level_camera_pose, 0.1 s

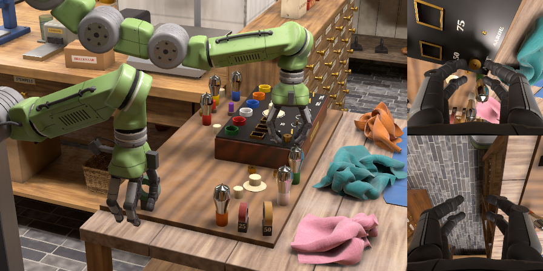R -136 669 1074, 0 100 0, 38 0 93, 40, tips 18 -28 146, 18 28 146, -18 28 146, -18 -28 146. L 214 715 1498, -1 100 -7, 99 0 -10, 31, tips 18 24 147, 18 -23 147, -18 -23 146, -18 23 147. Base. Camera 821, 0 43 90, 100 0 0
R466667518500600500538500593040t500500500i500500500m500500500r500500500 L553679625499600493599500490031t500500500i500500500m500500500r500500500 B500500500

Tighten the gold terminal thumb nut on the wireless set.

R466667518500600500538500592040 L556679625503600493593500538031
